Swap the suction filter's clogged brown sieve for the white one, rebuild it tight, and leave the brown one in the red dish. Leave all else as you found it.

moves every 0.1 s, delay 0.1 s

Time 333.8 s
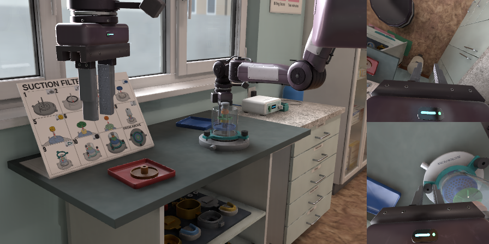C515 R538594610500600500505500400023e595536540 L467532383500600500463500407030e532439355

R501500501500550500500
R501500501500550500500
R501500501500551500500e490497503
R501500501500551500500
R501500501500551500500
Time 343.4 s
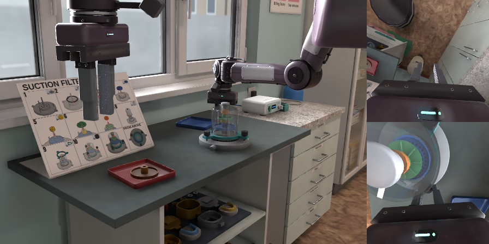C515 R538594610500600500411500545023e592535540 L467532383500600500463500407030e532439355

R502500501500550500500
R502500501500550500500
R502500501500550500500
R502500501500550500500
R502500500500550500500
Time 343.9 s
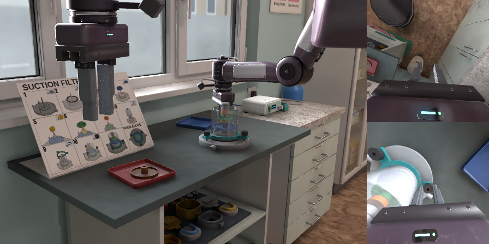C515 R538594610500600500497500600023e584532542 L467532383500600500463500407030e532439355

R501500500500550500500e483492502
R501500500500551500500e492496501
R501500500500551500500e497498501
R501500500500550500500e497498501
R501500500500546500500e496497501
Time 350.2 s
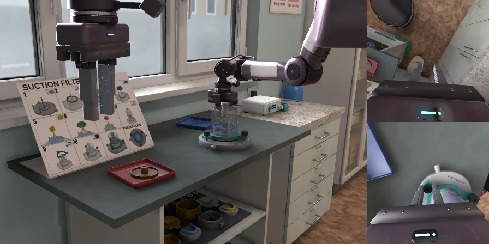C515 R538595610500600500564500423022e595534545 L467532383500600500463500407030e532439355

R500500500500551500500
R500500500500552500500
R500500500500552501500
R500500501500551501500
R500500501500551500500
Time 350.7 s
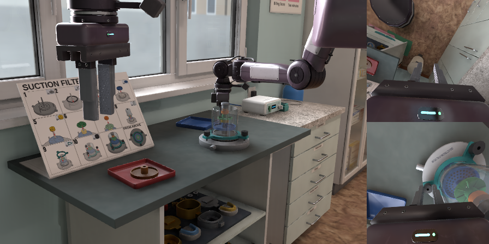C515 R538595610500600500479500402022e595536541 L467532383500600500463500407030e532439355

R500500501500552500500
R500500501500552500500
R500500501500552500500
R501500501500552500500
R501500502501551500500
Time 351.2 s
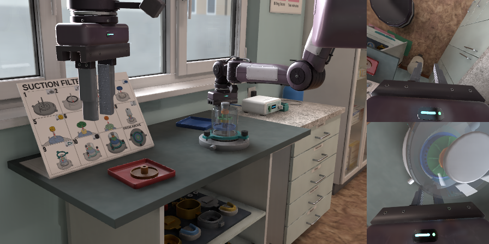C515 R538595610500600500406500465022e594536539 L467532383500600500463500407030e532439355

R501500502501551500500
R501500502500551500500
R501500502500552500500
R501500501501552500500
R501500501500551500500
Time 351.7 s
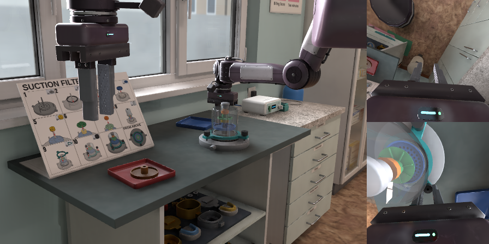C515 R538595610500600500420500560022e591535540 L467532383500600500463500407030e532439355

R502500501500551500500
R502500501500551500500
R502500501500551500500
R502500501500552499500
R502500500500552499500
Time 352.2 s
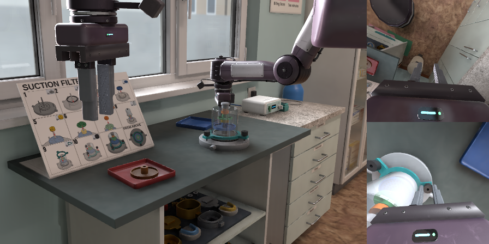C515 R537595610500600500507500600022e584532542 L467532383500600500463500407030e532439355

R502500500500551500500e487493501
R502500500500551500500e496497500
R502500500500548500500e498499501
R502500500500529500500
R502500500500510500500
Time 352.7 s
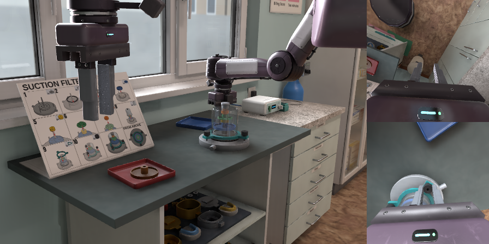C515 R538595610500600500585500552022e579530543 L467532383500600500463500407030e532439355

hold
hold
R502500499500519500500e499499501
R502500499500535500500e498498501
R501500499500526500500
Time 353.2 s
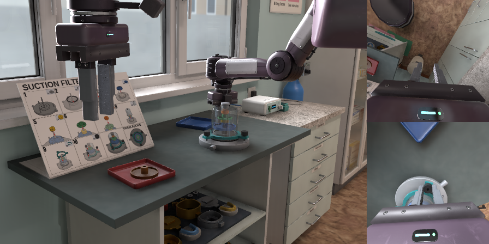C515 R538595610500600500596500526022e579530542 L467532383500600500463500407030e532439355

hold
hold
R501500499499501500514
R501500499499501500510
hold
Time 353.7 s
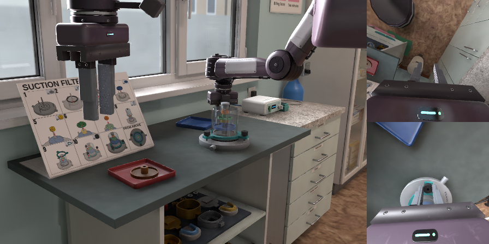C515 R538595610500600500598500518025e578529542 L467532383500600500463500407030e532439355

hold
R501497501500500500500e503500503
R501487503e510502509
R502479505500499500500e515501515
R502481511500496500500e511499515
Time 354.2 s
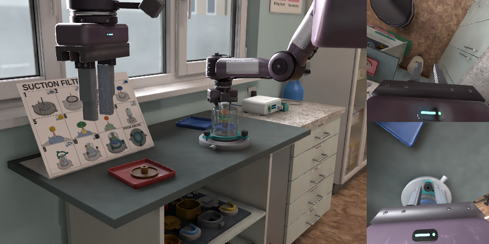C515 R537591611500600500598500519032e581530544 L467532383500600500463500407030e532439355

R504489516500492500500e505497512
R510492514500490501500
R519491509500488501500
R533488500500483500500
R544485491500479500500
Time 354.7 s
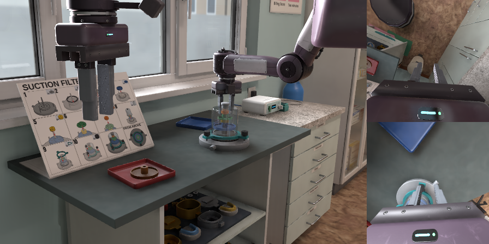C515 R544585616500600500593500537032e589531550 L467532383500600500463500407030e532439355

R545484479500477500500
R540484469499477500500
R531485460499477500500e549506478
R523485454499476500500e543504472
R513485450499476500500
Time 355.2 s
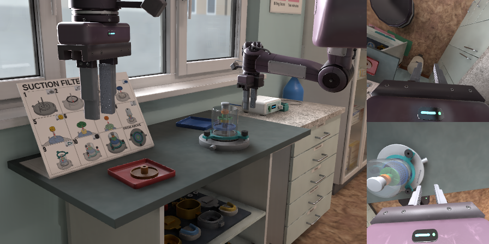C515 R564576600500600501568499573032e619536544 L467532383500600500463500407030e532439355

R505485449500477500500
R498485450500478500500
R493486452499478500500
R491489461499482500500
R492492473499488500500
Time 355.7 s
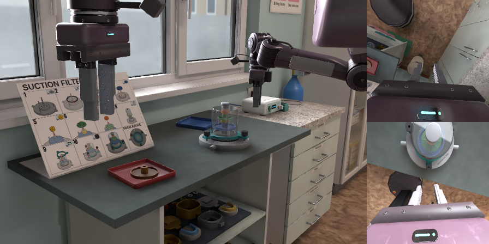C515 R564568573500600501531499595032e636534536 L467532383500600500463500407030e532439356

R496496486499494500500
hold
hold
hold
hold
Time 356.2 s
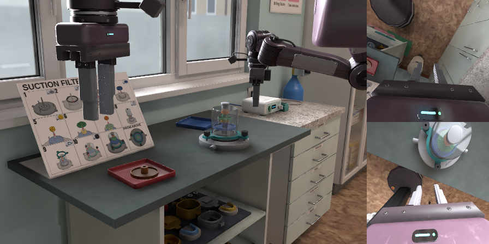C515 R562566567501600500523500597032e638533537 L467532383500600500463500407030e532439356

hold
hold
hold
hold
hold
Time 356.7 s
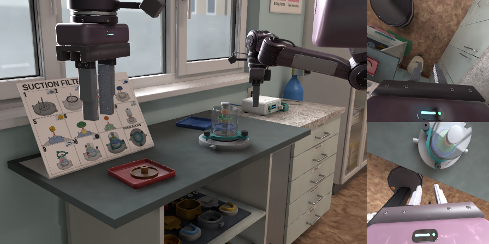C515 R562566567501600500523500597032e638533537 L467532383500600500463500407030e532439356

hold
hold
hold
hold
hold
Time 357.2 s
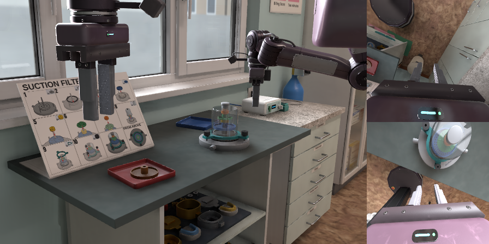C515 R562566567501600500523500597032e638533537 L467532383500600500463500407030e532439356

done
